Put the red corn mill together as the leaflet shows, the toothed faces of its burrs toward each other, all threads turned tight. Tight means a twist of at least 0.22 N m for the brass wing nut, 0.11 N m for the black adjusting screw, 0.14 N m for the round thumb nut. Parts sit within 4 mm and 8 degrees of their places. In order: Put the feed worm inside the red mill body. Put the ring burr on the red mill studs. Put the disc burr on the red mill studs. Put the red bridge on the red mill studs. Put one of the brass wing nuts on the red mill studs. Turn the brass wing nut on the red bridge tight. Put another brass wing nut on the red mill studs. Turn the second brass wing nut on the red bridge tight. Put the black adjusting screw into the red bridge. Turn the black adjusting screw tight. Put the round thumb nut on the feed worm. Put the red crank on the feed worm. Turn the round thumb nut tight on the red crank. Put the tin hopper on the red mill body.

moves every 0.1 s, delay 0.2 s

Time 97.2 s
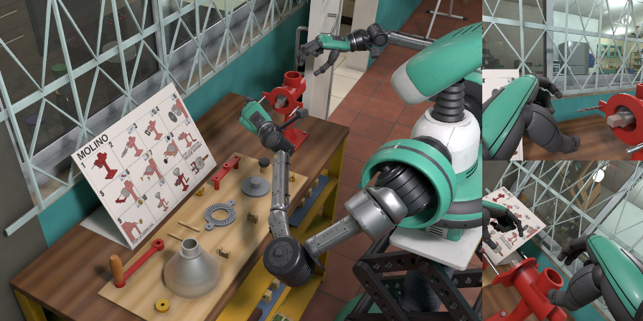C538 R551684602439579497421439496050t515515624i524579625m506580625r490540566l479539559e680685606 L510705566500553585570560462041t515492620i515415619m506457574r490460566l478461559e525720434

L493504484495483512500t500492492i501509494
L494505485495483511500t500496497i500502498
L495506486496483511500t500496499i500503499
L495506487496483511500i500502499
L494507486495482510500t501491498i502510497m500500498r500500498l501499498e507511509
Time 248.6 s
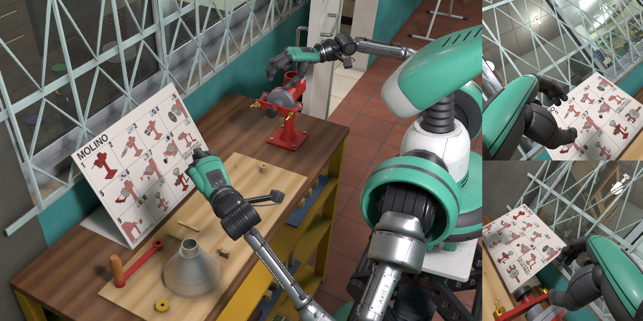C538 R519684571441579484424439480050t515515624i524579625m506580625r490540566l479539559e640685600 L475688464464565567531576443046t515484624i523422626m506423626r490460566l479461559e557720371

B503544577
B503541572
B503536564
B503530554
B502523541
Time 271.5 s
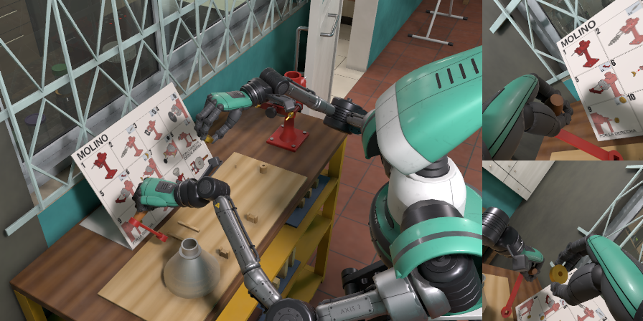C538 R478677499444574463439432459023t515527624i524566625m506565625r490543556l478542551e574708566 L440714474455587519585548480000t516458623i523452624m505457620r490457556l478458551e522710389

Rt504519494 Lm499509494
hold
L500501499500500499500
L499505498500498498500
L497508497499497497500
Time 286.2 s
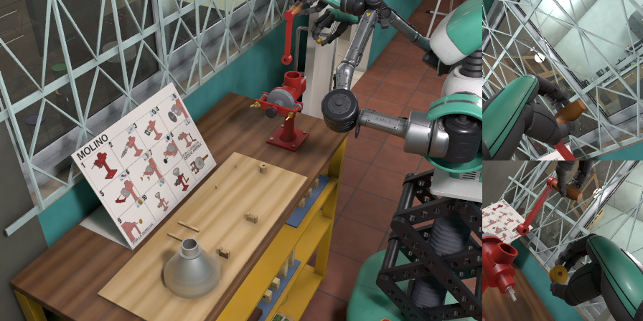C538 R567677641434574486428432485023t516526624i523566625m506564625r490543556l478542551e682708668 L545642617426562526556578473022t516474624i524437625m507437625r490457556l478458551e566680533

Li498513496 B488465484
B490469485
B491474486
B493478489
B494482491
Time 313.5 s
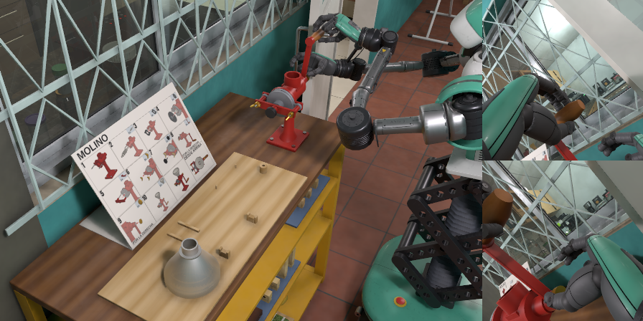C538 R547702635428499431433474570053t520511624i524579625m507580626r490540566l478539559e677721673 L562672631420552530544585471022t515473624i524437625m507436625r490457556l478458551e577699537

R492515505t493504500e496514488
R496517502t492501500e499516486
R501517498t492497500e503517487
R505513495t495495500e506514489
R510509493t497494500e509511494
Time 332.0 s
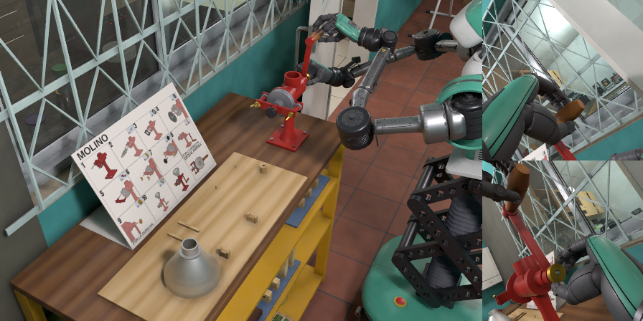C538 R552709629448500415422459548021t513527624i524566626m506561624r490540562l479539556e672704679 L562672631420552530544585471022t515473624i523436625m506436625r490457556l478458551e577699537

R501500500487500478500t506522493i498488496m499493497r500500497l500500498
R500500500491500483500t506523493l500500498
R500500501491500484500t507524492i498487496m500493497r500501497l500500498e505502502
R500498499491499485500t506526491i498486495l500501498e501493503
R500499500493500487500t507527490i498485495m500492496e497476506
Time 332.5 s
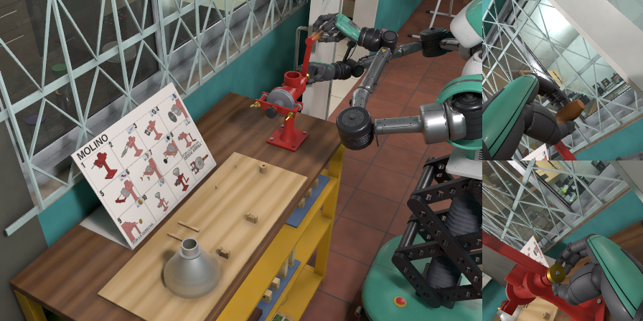C538 R552709629448500414414498552020t513527624i524566625m505560624r490540559l479540553e677703682 L562672631420552530544585471022t515473624i523436625m506436625r490457556l478458551e577699537

Rr499501499
R500499502499501497500t508526491l500501499
hold
R499499502t509526491m500492497r500501499l500501499
hold
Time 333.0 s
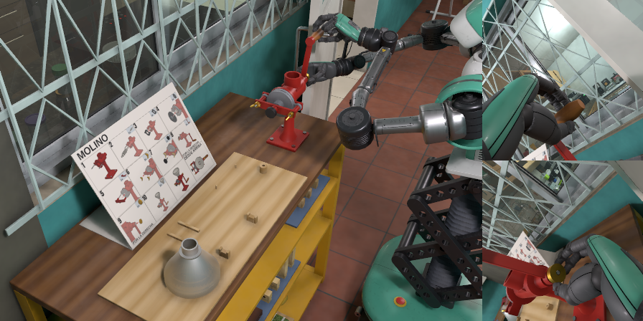C538 R552709629448500414415512551020t512528624i525566625m506560624r490542557l478541551e676696684 L562672631420552530544585471022t515473624i523436625m506436625r490457556l478458551e577699537

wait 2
R499499501493500489500t510526491i496484495r500501499
R500500501487500478500
R500499503489501480500 Lt500470488i499514495m499512496
R499499503495501490500t511527490m500493497
hold
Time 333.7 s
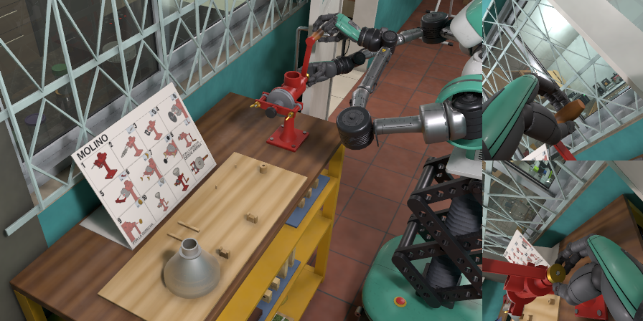C538 R552709628448500414419534548020t512528624i524566625m506559624r490543556l478542551e674683685 L562672631420552530544585471022t516473624i524436625m506436625r490457556l478458551e577699537

hold
R498498503492501487500m500497499
R498498503486501477500
R498497504489501481500m500501500
hold
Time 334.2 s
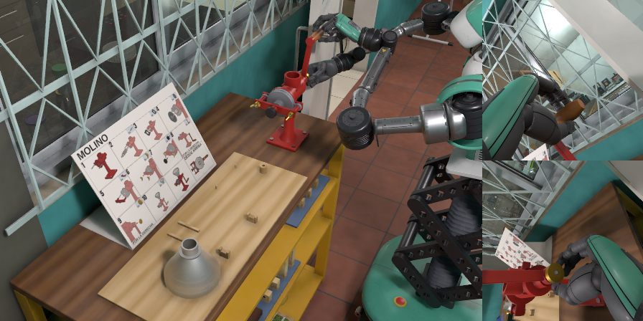C538 R553709628449500414427553544016t512529624i523565625m506556623r490543556l478542551e672675684 L562672631420552530544585471022t515473624i525436625m506436625r490457556l478458551e577699537

R497497504499501498500
Rt514526491m500498500
R497498504
Rt512520494i499488496m500499500
Rt504507499i500496499
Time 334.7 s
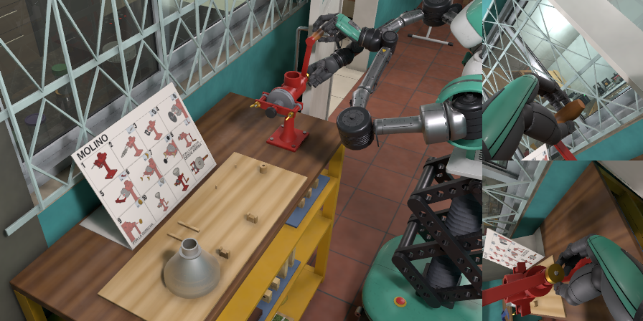C538 R553709628448500414431560542016t511529624i523565625m506556623r490543556l478542551e671672683 L562672631420552530544585471022t515473624i525436625m506436625r490457556l478458551e577699537

Rt500499500i500501500m500501500
Rt500499500i499502500m500502500
Rt501499500i499503500m500503500
Rt502500499i500503500m500503499
Rt504497499i500506500m500509500r500499501l500499501
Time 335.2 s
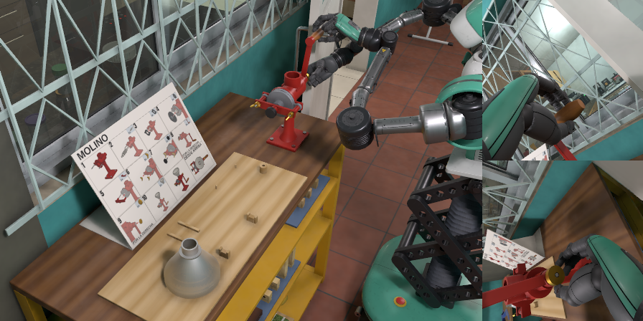C538 R552709629448500415432560542023t508525624i522567625m506559623r490543556l478542551e671672683 L562672631420552530544585471022t515473624i525436625m506436625r490457556l478458551e577699537

Rt506491500i501511500m500518501r500499502
Rt508490500i501509500m501518502r500499505l501498505
Rt508492500i501505500m501511501r500499504l501499504
Rt503498501m500503501r500499507
Rt500501501m500500501l501498503
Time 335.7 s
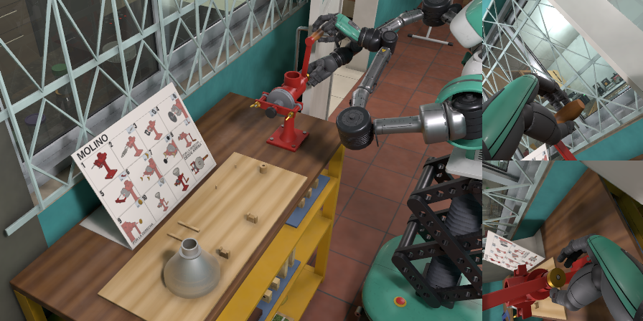C538 R552709629448500415432560542048t515515624i523577625m506578625r490541560l479540555e672672683 L562672631420552530544585471022t515473624i525436625m506436625r490457556l478458551e577699537

R501500499501500502500r500499505l501499503
R500500499508499514500t499502500r500500502
R500499498515499527500r500500501
R500500499516500529500l500500501
R501499500513500524500l500500501
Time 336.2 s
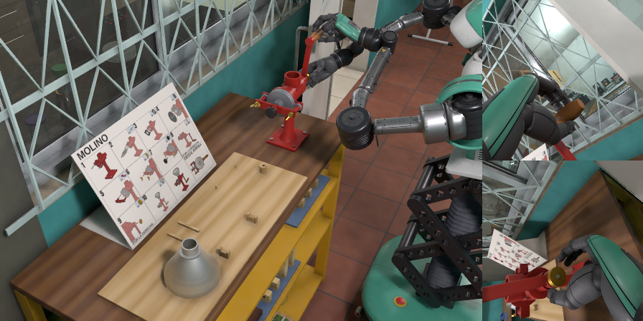C538 R552709629449500414420536548046t515516624i524577625m506578626r490540566l479539558e673680684 L562672631420552530544585471022t515473624i525436625m506436625r490457556l478458551e577699537

R500499500511500520500e508544497
R500500501511501519500
R499499501513501523500
R500499500516500528500e496516493
R501500498518499533500
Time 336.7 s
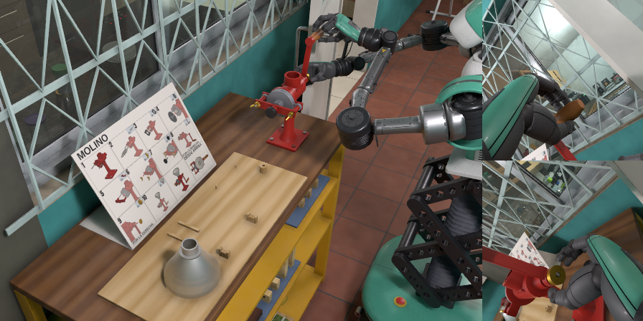C538 R551709630447500415415499553046t515516624i524577625m506578626r490540566l479539559e676699683 L562672631420552530544585471022t515473624i525436625m506436625r490457556l478458551e577700537

R501500498520499535500
R501501498517500529500
R500500499509500516500 Lt501470488i497515495m500513494
hold
hold
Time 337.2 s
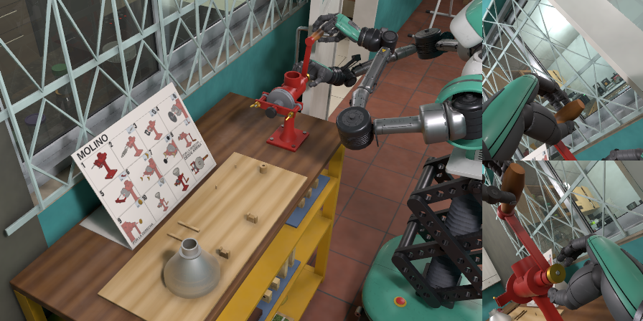C538 R552709629448500415428446544046t515516624i524577625m506578626r490540566l479539559e671704679 L562672631420552530544585471022t515472624i525436625m506436625r490457556l478458551e577699537

hold
Rt500505500i500495500m500495500
hold
Ri500495500m500495500
Rt499504500i500495500m500495500
Rt499504500i500495500m500495500
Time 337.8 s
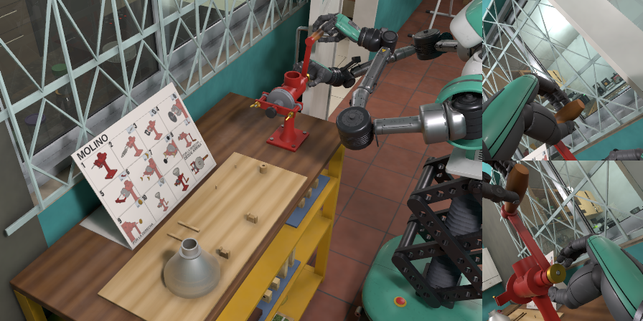C538 R552709629448499415429445544038t516520624i524573625m506573626r490540566l479539559e671704679 L562672631420552530544585471021t515473624i524436625m506436625r490457556l478458551e577699537

Ri500495500m500495500
Rt500504500i500495500m500494500
Rt500504500i500499500m500495500
Rt501500500m500494500
R501500499i500501500m500494500
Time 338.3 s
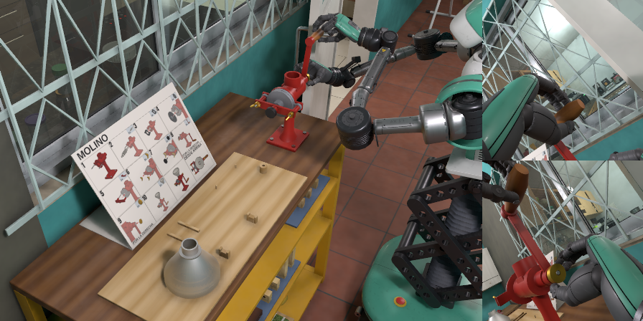C538 R552709629448499415429445544026t515524625i524568626m506565626r490540566l479539559e671704679 L562672631420552530544585471021t515473624i524436625m506436625r490457556l478458551e577699537

Rt500499500m500494500
Rt500507498i500496499m500498498
Rt501514497i499493498m500495497r500500497l500501498
Rt502520495i499490498m500493496l501500497
R501499500495500490500t502519495i498490497m500491496
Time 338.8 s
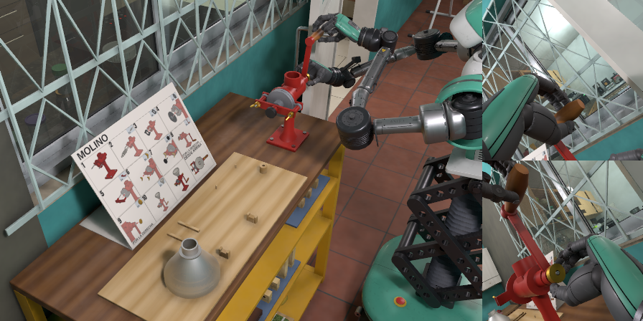C538 R552709629448499415429445544023t515526624i524567625m506561625r490540565l479539559e671704679 L562672631420552530544585471021t515473624i524436625m506436625r490457556l478458551e577699537

R500498501484500473500i498489497r500500497l501501498
R501498501482500469500i498488497l500500498e514490510
R502498500489500481500t505518495m499495498r500500497l500500498
Rt508519494m499494497r500500497l500500498
R500498500t509522493i498488496m499494497l500501498
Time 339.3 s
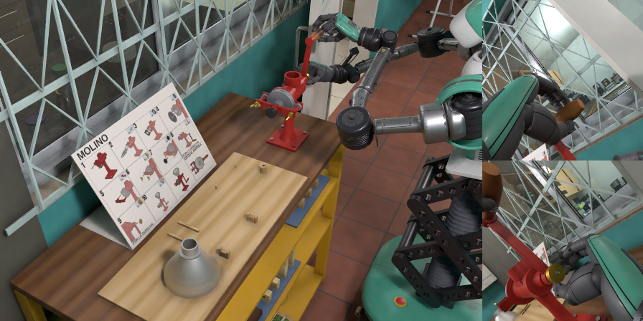C538 R552709629448500414416480551018t510529624i524566625m506558624r490540561l479539555e675702682 L562672631420552531544585471021t515472624i524436625m506436625r490457556l478458551e577699537

Rt509523493i498487496r500501497l500501498
Rt509523492i498485495m500496499l500501498
Rt510524491
R501497500499500499500r499501499l500501499
R501497500496500494500i498485495m500498500
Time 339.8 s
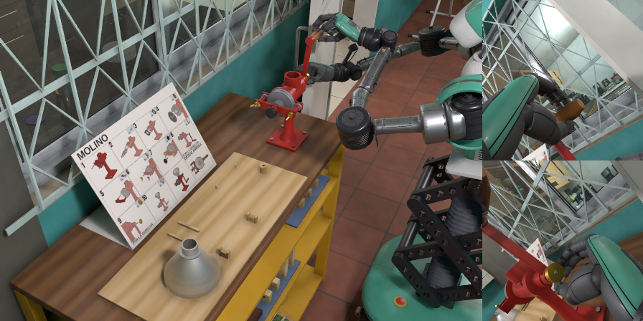C538 R552709629448500415416481551013t511531623i523566625m506554622r491541557l479541552e675702682 L562672631420552531544585471021t515472624i524435625m506436625r490457556l478458551e577699537

R500497500493500488500
R500496501491500484500t512522492i498484495r500501499l500501500e506498503
R501496501491500485500e504496503
R501496500494500491500
Rt509525492i498485496m500492496r500501499
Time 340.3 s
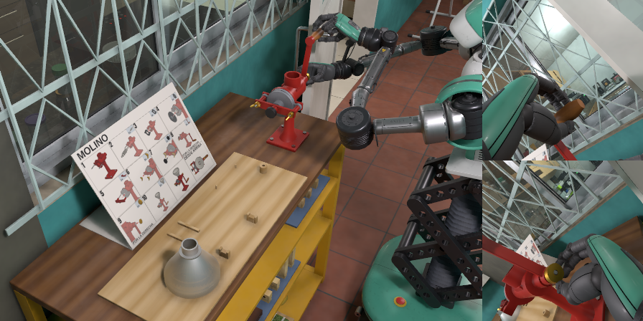C538 R552710629448500415415503552011t508533622i524564625m506553623r490542556l478542551e677702682 L562672631420552531544585471021t515472624i524435625m506435625r490457556l478458551e577699537

hold
Lt502471489i497516494
R501496499499500498500t512521492i497484495m499492496
R501496499496500493500e496477505
R502496499494500488500e494465506
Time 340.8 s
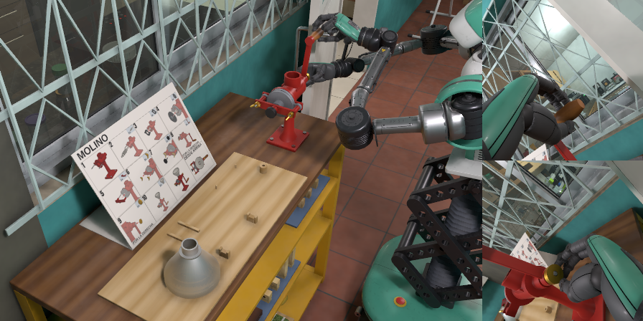C538 R552710629448499414415509552004t505538621i524562625m506551623r490543556l478542551e677700683 L562672631420552531544585471021t515472624i524435625m506435625r490457556l478458551e577699537

R502497500495500491500e496472504
R502497500498500496500e499487502
hold
hold
hold
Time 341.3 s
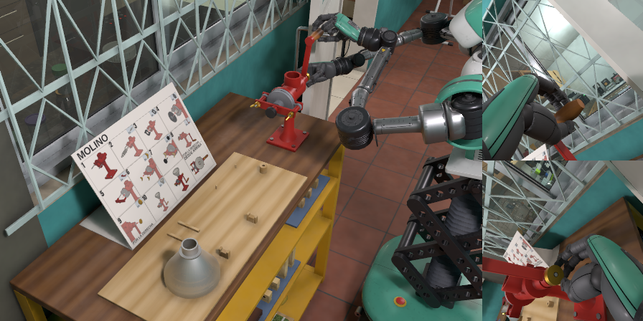C538 R552709629448500415417521551002t503539621i524562626m506552623r490543556l478542551e675691684 L562672631420552531544585471021t515472624i524435625m506435625r490457556l478458551e577699537

Rt513518493i497486495m500493496
Rt512508498i498494497m500502499r500499502l500499501
Rt509490502i500507499m500516502r500499504l501498505
Rt510478503i501514500m500523502r500498509
Rt511476503i500515500m500522502r500499505l501498507
Rt512480502
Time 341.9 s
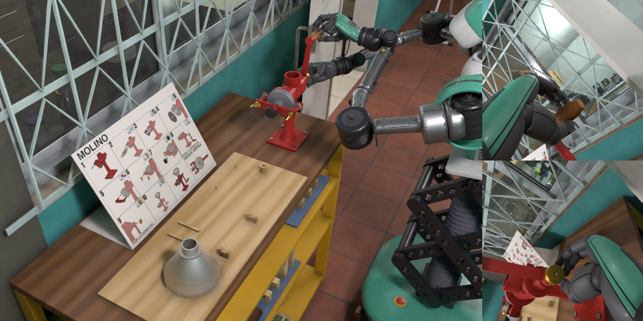C538 R552708629448499415416520551030t508525623i524571625m506569625r490541562l479540556e675691685 L562672631420552530544585471021t515472624i523435625m506436625r490457556l478458551e577699537

Rt507491500i499504500r500500502
Rt502499500
R500501499501500501500t499503500i500499500
R500500499505500508500r500500502
R500500499508500515500r500499501e505535494
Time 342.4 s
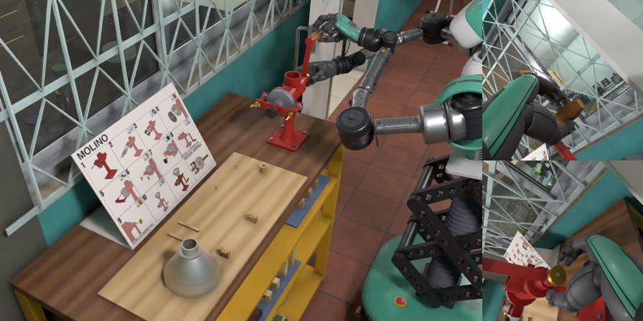C538 R552708629448500415416518551048t516515624i524578625m506578625r490541565l479539559e675691685 L562672631420552530544585471022t515472624i523435625m506436625r490457556l478458551e577700537

R500502501510500518500r500499501e504531493
R500500501512500522500
R500499500516500527500
R500500499519500532500
R500500499520500534500
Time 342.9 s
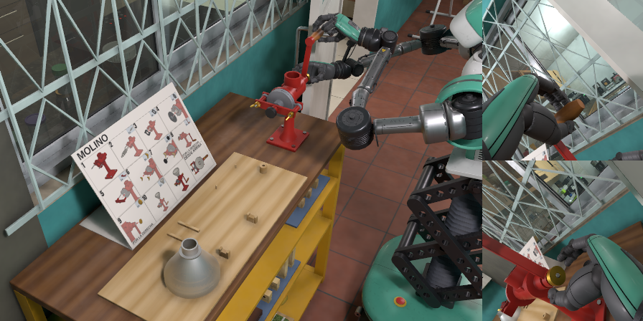C538 R552709629448500415416480551047t515516624i524577625m506578625r490540566l479539559e675701682 L562672631420552530544585471022t515472624i523435625m506436625r490457556l478458551e577699537

R501500499515499527500
R501500499508499514500
R501499500502500504500
R500499500
hold
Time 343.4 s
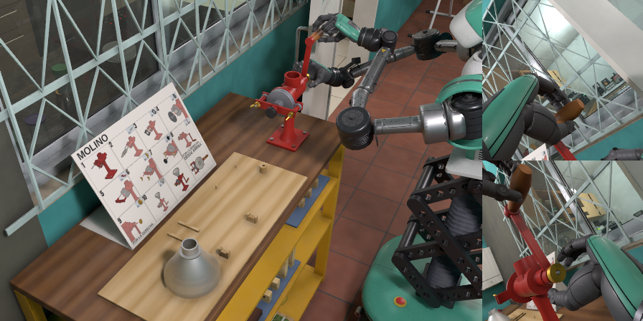C538 R552709629448500414430442542047t515516624i524577625m506578625r490540566l479539559e670704679 L562672631420552530544585471022t515472624i523435625m506436625r490457556l478458551e577699537

Rt500505500i500496500m500496500
hold
Ri500496500m500496500
Rt500504500i500496500m500496500
Ri500496500m500496500
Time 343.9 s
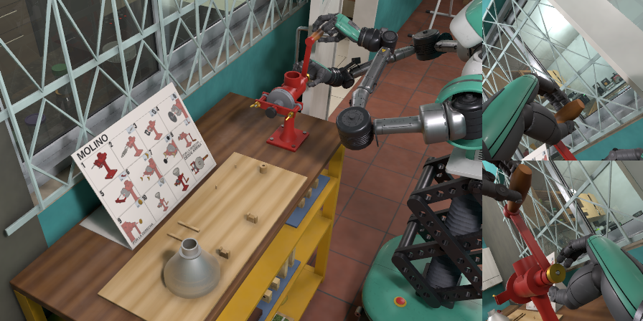C538 R552709629448500414430442543039t515520624i524574625m506574625r490540566l479539559e670704679 L562672631420552530544585471022t515472624i523435625m506436625r490457556l478458551e577699537

Rt500503500i500496500m500496500
Rt500503500i500496500m500496500
Rt500503500i500496500m500496500 Lt501471489i498516495m499514494
Rt500503500i500496500m500496500
Rt500503500i500501500m500496500
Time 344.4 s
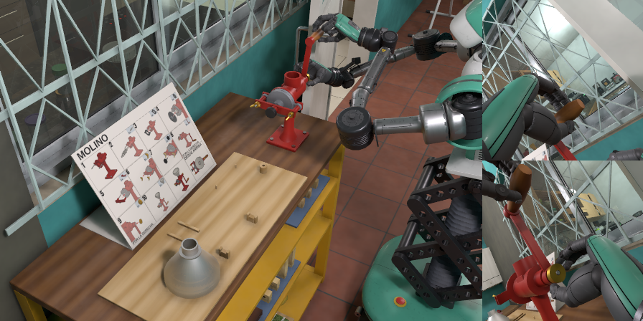C538 R552709629448499414430442543029t515524624i524568625m506567625r490540566l479539559e670704679 L562672631420552530544585471022t515472624i524435625m505436625r490457556l478458551e577699537

Rt500499500m500496500
Rm500496500
Rm500496500
Rm500496500
Rt500504500i500498500m500499500
Rt501511498i499495499m500497498r500501498l500500498
